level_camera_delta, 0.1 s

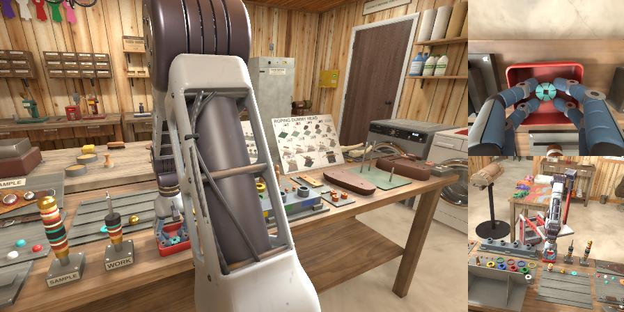R -178 448 557, -1 100 0, -91 -1 -42, 23, tips 19 -19 146, 18 19 146, -18 19 146, -18 -18 146. Base. Camera 468, 0 33 95, 100 0 0

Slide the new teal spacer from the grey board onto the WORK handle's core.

R500486500500500500509t500494501i500506501m500507501r500493501 B500500500
